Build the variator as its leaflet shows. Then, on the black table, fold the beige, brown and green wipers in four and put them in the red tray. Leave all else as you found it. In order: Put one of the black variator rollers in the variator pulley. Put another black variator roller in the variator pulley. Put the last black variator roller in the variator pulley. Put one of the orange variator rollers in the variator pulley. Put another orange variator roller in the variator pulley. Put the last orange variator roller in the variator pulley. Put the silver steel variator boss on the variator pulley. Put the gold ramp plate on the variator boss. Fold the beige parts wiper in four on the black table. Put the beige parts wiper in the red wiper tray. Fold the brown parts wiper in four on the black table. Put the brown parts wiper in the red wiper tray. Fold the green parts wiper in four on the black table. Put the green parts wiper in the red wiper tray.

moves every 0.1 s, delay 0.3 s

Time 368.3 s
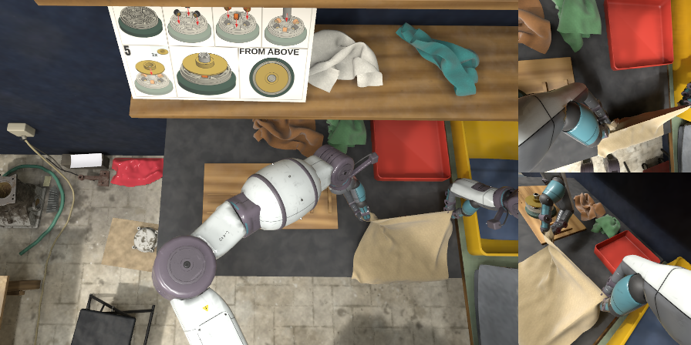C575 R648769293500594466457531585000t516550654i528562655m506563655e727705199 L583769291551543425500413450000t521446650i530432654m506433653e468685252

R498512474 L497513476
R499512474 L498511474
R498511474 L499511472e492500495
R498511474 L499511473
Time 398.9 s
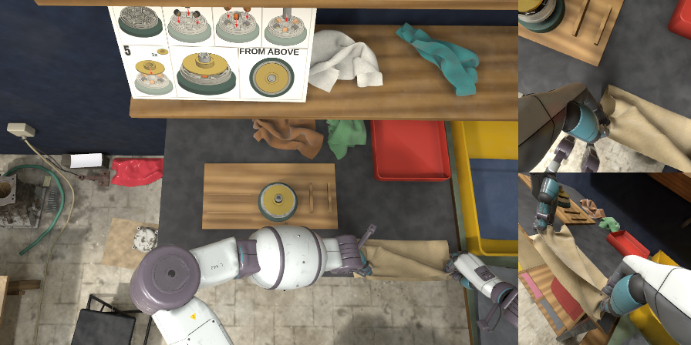C575 R651788252499600499465500594000t517549654i528562654m506562655e747709154 L586787253570557457544418463000t519447653i530435655m506435655e460681247

R499485508498500500500 L499489506498497500500
R499476514497499500500 L499483512497495499500
R499472519496499500500e497489519 L498480515496494499500e496492495
R499472523495499500500e496487523 L498480519495493499500e495492496
R499475525495499500500 L498481521494493499500e497493497
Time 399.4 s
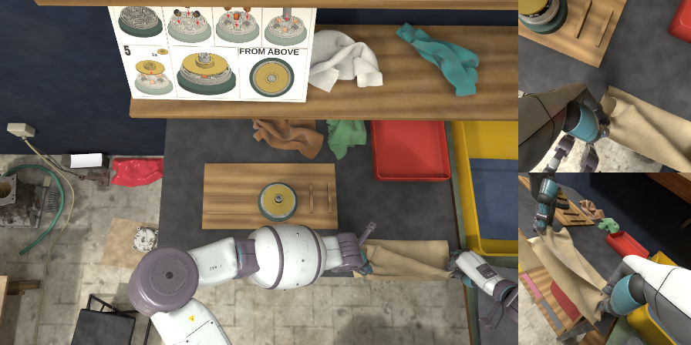C575 R651784254499600498465502594000t517549654i528562654m506562655e747709155 L586784254571557458545418465000t519447653i530435655m506435655e459681246

R499479526495498500500 L498485523494493499500
R499481528495498500500 L498486524495493499500
R499484531494499500500 L498489527495492499500
R498485535494499500500 L497491530495492499500
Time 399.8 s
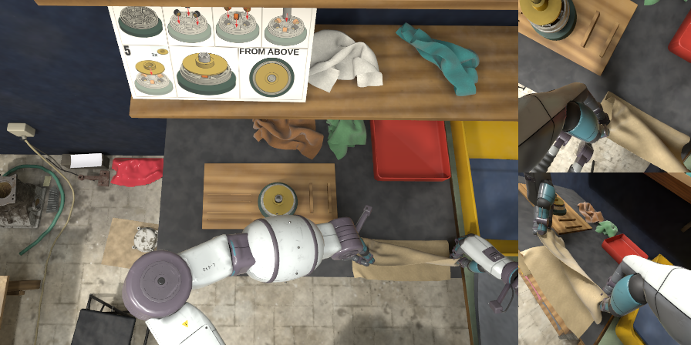C575 R651772264499600491463508593000t517550654i528562654m506562655e744704166 L585775263576552461547415477000t519447653i530435655m506435655e457677245

R498488537495499500500 L498492532495492499500
R499491536496499500500e485496532 L498494532495492499500t503488496i499510496m500505498e504501503
R499497533496499500500e486497529 L498497529496494499500i499509497m500504498e506501504
R499500531e486499526 L498500526497496499500t503487496i499511496m500505498e507502505
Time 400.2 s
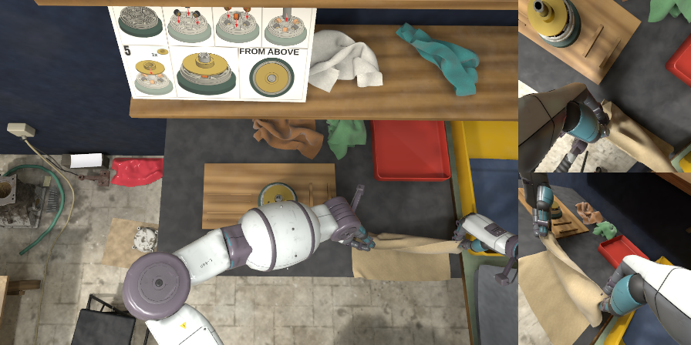C575 R650767275499599483461515591000t517550654i528562654m506563655e741703176 L584772273580549466548413487000t519447653i530435655m506435655e457678244

R499505529 L499504524t503485495i499512495m501506497
R499508530 L499506524t503490497i499509497m501504498
R499512528 L499509522
R499515525 L499509520t503490497m500504498
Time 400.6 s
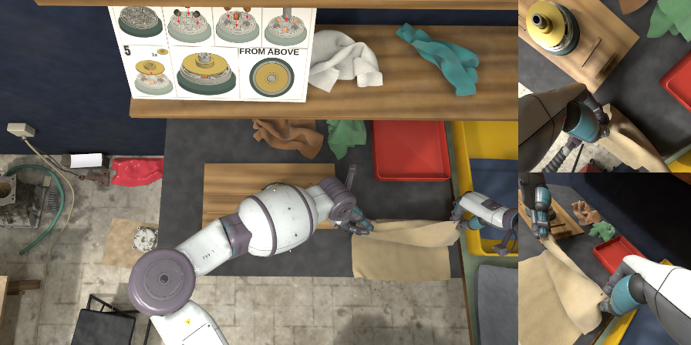C575 R649766288499598478460519590000t517550654i528562655m506563655e735702188 L584771285583546469547412495000t519447653i530435656m505436655e459679246

R499515520 L500510515
R499514514 L500511510501500500500
R500514507502500499500 L500510505502501500500
R500514500503501499500e501503497 L500510500503503501500
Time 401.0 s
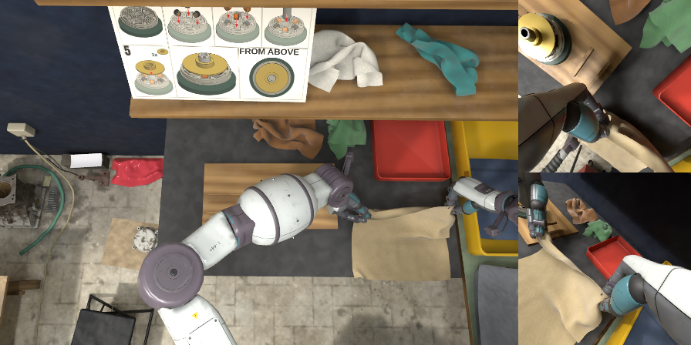C575 R649770299499598478460519590000t517550654i528562655m506563655e730705195 L583774293583546469547412495000t519448653i530435656m506436655e462682249

R501515495504501500500e505504492 L501510496504505501500
R502514493504501500500e507505489 L502510494504506501500
R501514491503501500500e506506490 L502509493503504501500
R501509493503501500500 L501505494503503500500
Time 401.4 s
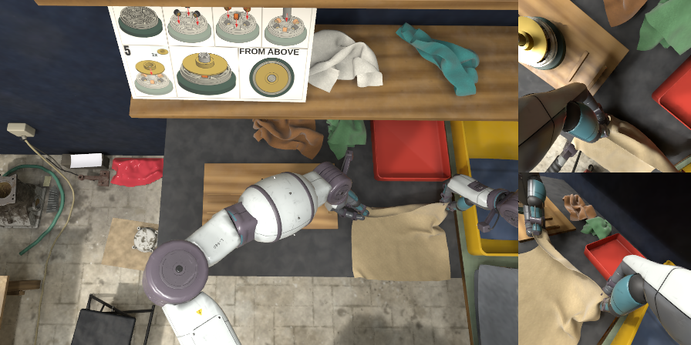C575 R649776301500598481461518590000t517550654i528562655m506563655e728707198 L583778295582548468548412492000t519448653i530436656m506436655e464684250

R501506494 L500503495502502500500
R500505495501500500500 L500503496
hold
L500501500
